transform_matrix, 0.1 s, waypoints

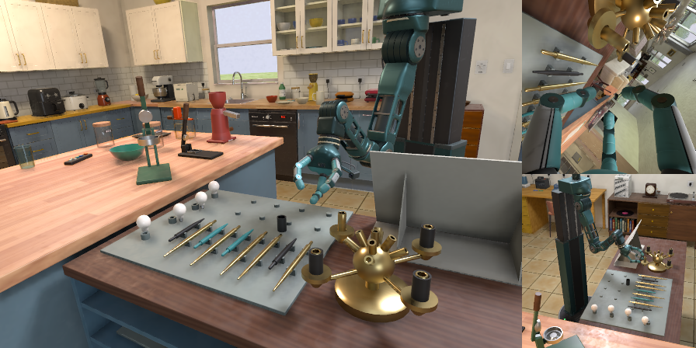R 561 92 174, 79 43 -44, 35 27 90, 45, tips 0 -31 152, 27 16 152, -27 15 152. Base. Camera 1100 657 481, -54 -78 -31, -81 58 -6
matrix: -0.504 0.350 0.789 0.561 0.862 0.267 0.432 0.092 -0.059 0.898 -0.436 0.174; gripper: 0.045; thumb: 0.000 -0.031 0.152; index: 0.027 0.016 0.152; middle: -0.027 0.015 0.152
base: 0.000 0.000 0.000

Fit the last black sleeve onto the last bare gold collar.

matrix: -0.014 0.518 0.855 0.559 0.971 -0.198 0.136 0.032 0.240 0.832 -0.500 0.148; gripper: 0.046; index: 0.028 0.016 0.152; middle: -0.027 0.016 0.152
base: -0.001 0.000 0.000
